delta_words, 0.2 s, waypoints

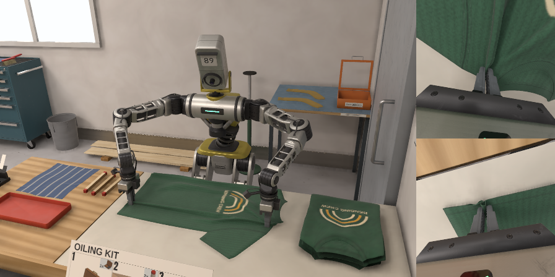R -380 914 1403, 0 100 -1, 32 1 95, 7. L 203 914 1213, 0 100 -1, 32 1 95, 5. Base. Camera 1729, -2 40 92, 100 4 0

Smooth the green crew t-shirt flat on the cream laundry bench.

R down 2 away 1 tipaway 0 open 1 L right 1 down 2 tipaway 0 open 1 B500500500
